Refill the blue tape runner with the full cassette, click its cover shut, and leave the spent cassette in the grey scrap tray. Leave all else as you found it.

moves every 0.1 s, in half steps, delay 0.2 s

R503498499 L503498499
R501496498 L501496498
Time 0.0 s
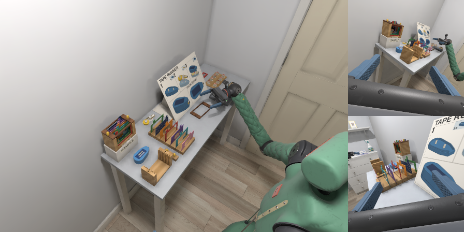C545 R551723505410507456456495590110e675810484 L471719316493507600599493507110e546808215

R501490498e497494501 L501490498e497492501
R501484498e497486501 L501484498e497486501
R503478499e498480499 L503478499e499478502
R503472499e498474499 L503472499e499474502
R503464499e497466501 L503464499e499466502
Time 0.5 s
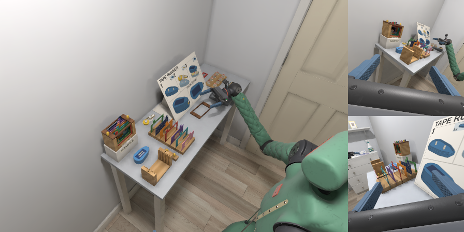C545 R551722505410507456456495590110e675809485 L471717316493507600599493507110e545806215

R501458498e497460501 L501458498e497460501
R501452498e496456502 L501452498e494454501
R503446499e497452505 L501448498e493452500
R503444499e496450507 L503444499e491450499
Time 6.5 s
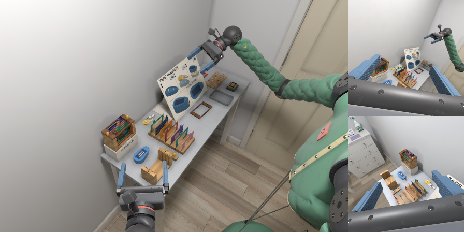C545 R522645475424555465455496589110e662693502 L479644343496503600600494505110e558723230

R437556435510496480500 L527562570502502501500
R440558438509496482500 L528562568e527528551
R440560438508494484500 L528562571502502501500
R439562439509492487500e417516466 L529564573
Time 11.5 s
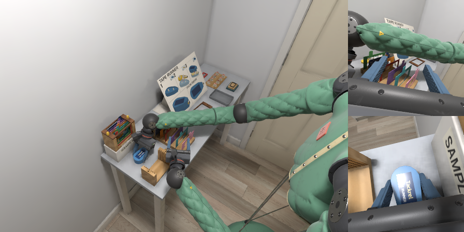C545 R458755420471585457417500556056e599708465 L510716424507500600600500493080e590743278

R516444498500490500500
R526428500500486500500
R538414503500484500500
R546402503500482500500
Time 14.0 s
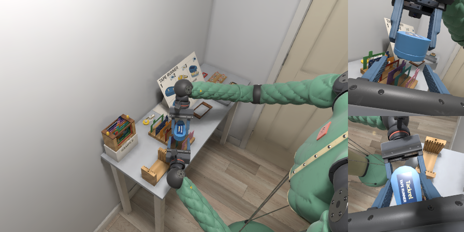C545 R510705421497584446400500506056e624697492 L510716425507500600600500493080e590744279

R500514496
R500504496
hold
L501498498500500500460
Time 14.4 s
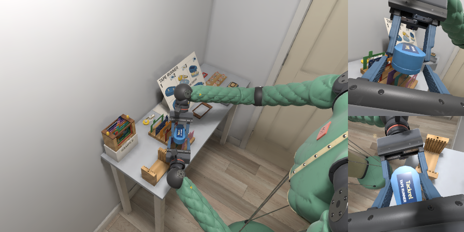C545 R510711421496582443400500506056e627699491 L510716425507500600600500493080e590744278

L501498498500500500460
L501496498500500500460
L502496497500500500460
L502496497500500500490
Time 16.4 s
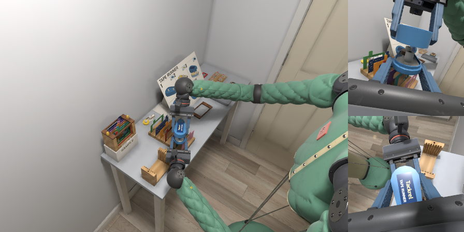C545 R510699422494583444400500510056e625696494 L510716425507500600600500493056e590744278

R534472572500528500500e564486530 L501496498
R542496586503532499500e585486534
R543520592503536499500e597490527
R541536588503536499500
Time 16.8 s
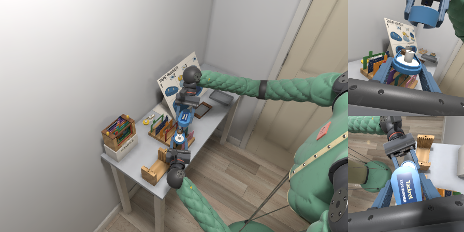C545 R515693435485583446403500526056e633693498 L510716425507500600600500493056e590743279

R540552585501536498500
R537560576500536500500
R533568574503538499500
R530574567503536499500 L499496497503500499500
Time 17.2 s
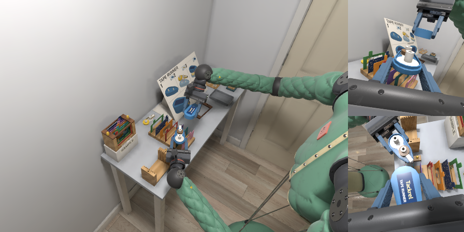C545 R524702454473583452414501550056e655691504 L510716425507500600600500493056e590743278

R529580559503536499500e569512485
R528588556503538499500 L501498498503500499500
R523594548501540498500 L501496498504500500500
R520596539501538498500 L501496498504500500500
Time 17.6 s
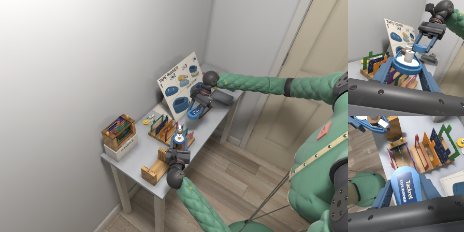C545 R530719468461584462430500572056e673691503 L510716425507499600600500493056e590744279

R515596529503536499500 L501498498504500498500
R510594521503534499500 L501498498503500499500
R506586513501530498500e513542458 L499496497503500499500
R503574507501524498500 L499496497
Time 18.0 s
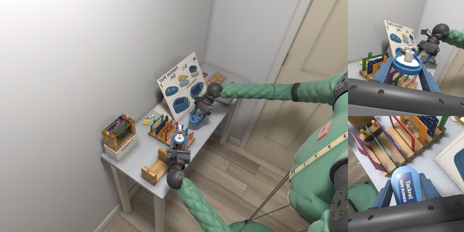C545 R534740477454585474452501588056e685695498 L510716425507496600600499493056e591744279

R502554501503514499500
R501540498 L501498498502500501500
R501522498500502500500
R500510496
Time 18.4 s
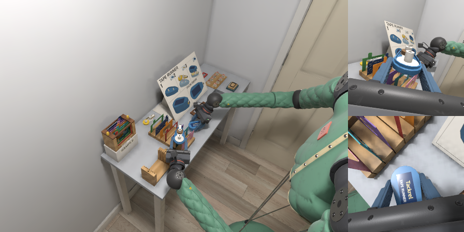C545 R534755478451585482465500594056e687702490 L510716425507495600600499493056e591744280

R499500497
hold
hold
hold
R500498496500500500511
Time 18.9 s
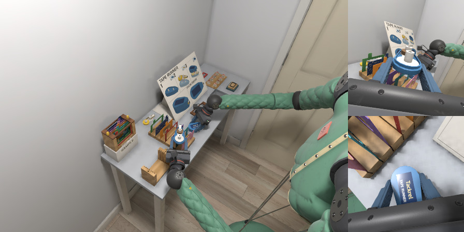C545 R534757478451585482466500594056e687703489 L510716425507495600600500493056e591744280

hold
hold
R501496498
R501494498
R501478498
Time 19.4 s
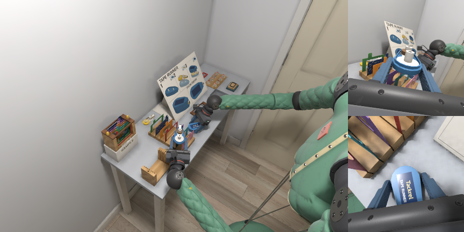C545 R534757478451585482466501594067e687703489 L510716425507495600600500493056e591744280

R499460497
R499438494500496500500
R498422489501490498500
R491408477503484499500
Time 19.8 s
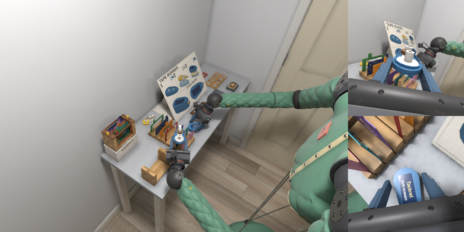C545 R534752478451585482466501594067e687702490 L510716425507495600600500493056e591744280

R483400460500480500469
R475402446501478498500e446494520
R469408437501478498500e435502513
R464414427501476498500
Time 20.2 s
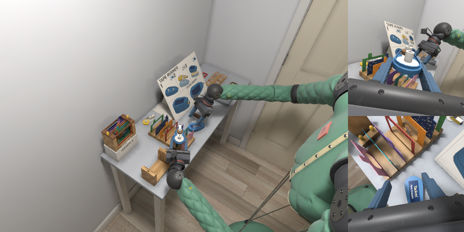C545 R532734473454585477455500589066e683697496 L510716425507495600600500493056e591744280

R462422423501476498500
R459428419500478500500
R457430415500480500500
R459436416500482500500
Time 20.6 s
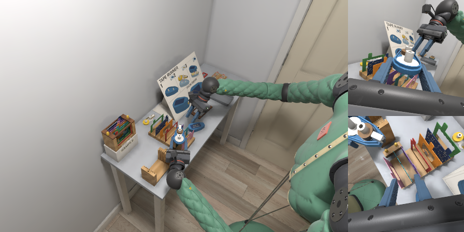C545 R524716457459586470440500580036e669697498 L510716425507495600600500493056e591744280

R459438416498482499500e401512484
R462442426498486499500e408510481
R467450436501490498500e420506484
R477460452502494501500
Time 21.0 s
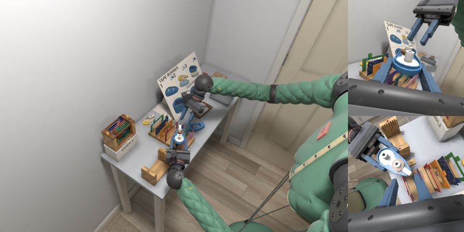C545 R514702439464586464430500571036e645699496 L510716425507495600600500493056e591744280

R483470463500496500500
R491480480
hold
hold
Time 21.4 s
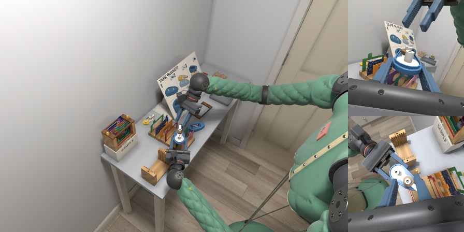C545 R510696431466587464427500569036e636699494 L510716425507495600600500493056e591744280

hold
R500498496
hold
R500498493
hold
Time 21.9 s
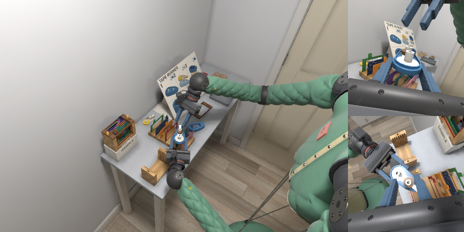C545 R510696431466587463427500569036e635699494 L510716425507495600600500493056e591744280

hold
hold
R501516498
R500534500502500501500
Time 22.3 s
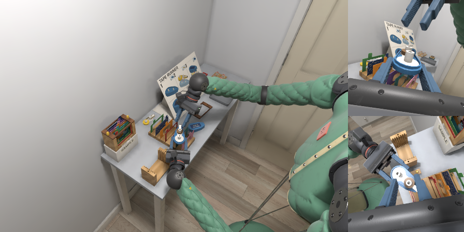C545 R510696431466587463427500569036e635699494 L510716425507495600600500493056e591744280

R500544500
R501542498
R501534498
R501524498
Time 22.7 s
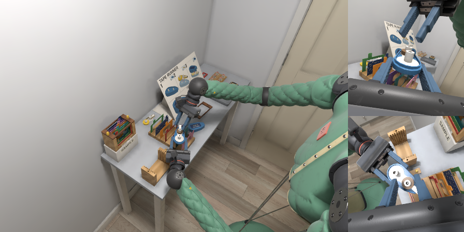C545 R510704431466587464427500569036e637701493 L510716425507495600600500493056e591744280

R502512497
hold
hold
R501496498500500500464
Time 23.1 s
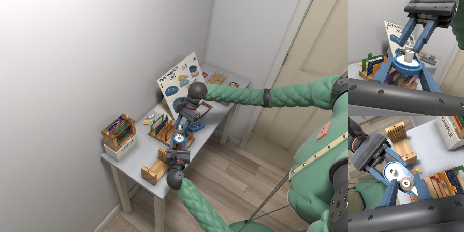C545 R510708431465587464427500569036e640702492 L510716425507495600600500493056e591744280

hold
hold
hold
R500498496
hold
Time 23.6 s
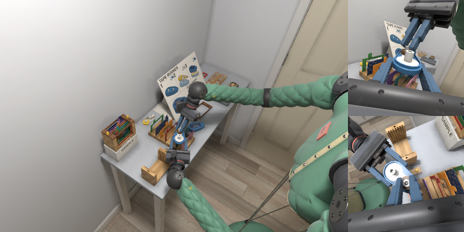C545 R510708431465587464427500569015e640702492 L510716425507495600600500493056e591744280

R500494496
R501480498
R501462498e483496501
R504448505500510500500
R512444515500520500500
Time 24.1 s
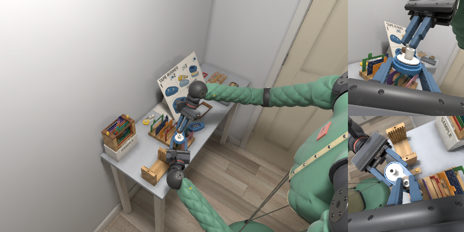C545 R510705431465587464427500569014e639702492 L510716425507495600600500493056e591744280

R527450539500528500500
R541460562500534500500
R554476582500538500500e576486523
R561490590500538500500
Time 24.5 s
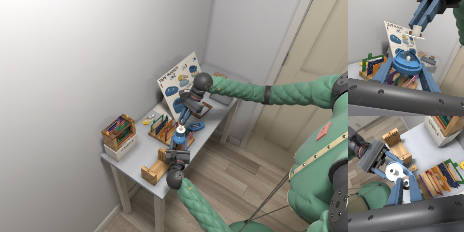C545 R513696437460587470439500579014e641700495 L510716425507495600600500493056e591744280

R563502593500538500500
R562508592501536498500
R563516593501536498500
R563518591500534500500e598476506
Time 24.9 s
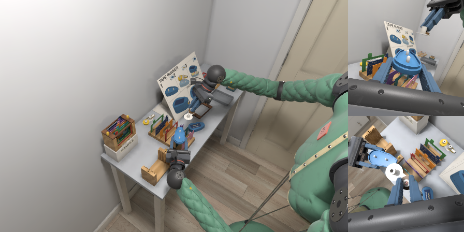C545 R526695457453586481463500593014e660696500 L510716425507495600600500493056e591744280

R561522590502534501500
R561524590503534499500
R563528591501534498500
R562530588500534500500
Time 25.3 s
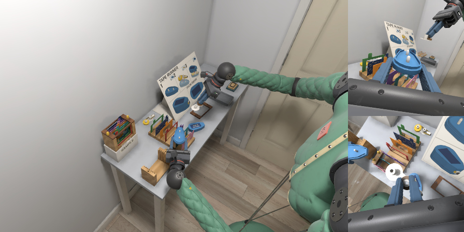C545 R539699477450586494488500599014e682690502 L510716425507495600600500493056e591744280

R561534587500534500500e579478489
R562536588502534501500e570482483
R562538585503534499500
R562540585501534498500
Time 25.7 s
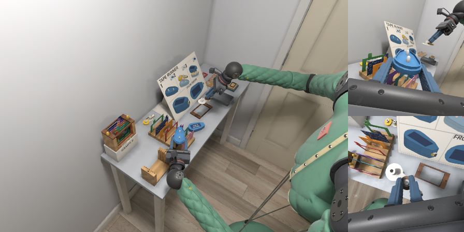C545 R552707497450587506513501599014e701682502 L510716425507495600600500493056e591744280

R561544587500534500500
R560544584500532500500
R562548585501534498500
R561548582503534499500
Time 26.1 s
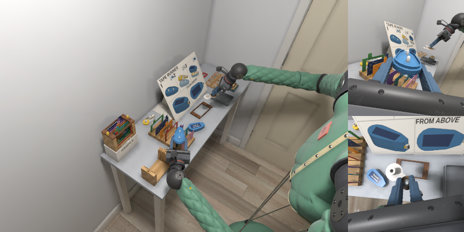C545 R565716516453587517537501593014e714679498 L510716425507495600600500493056e591744280

R561550582503534499500
R559550581500532500500
R558552580500534500500
R555552574501534498500
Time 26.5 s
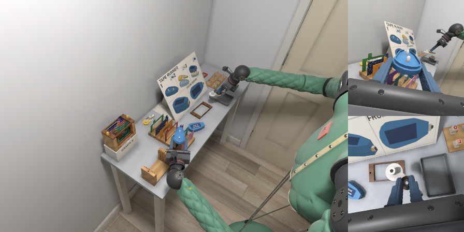C545 R579729536460587529560501580014e724682490 L510716425507495600600500493056e591744280

R547544559501532498500
R537536546502528501500
R523524527502522501500
R513514513501518498500
